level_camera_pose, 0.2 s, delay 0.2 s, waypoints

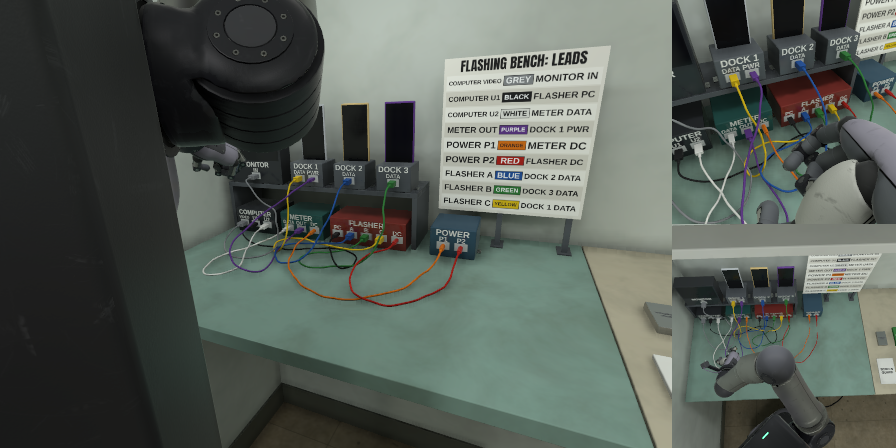R -234 129 715, -37 69 62, 92 17 36, 18, tips 14 18 91, 14 61 92, 6 36 62, -8 34 56. Base. Camera 362, -2 33 95, 100 5 0
R442532429463569562592517536018t500500500i500500500m500500500r500500500 B500500500

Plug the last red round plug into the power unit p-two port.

done
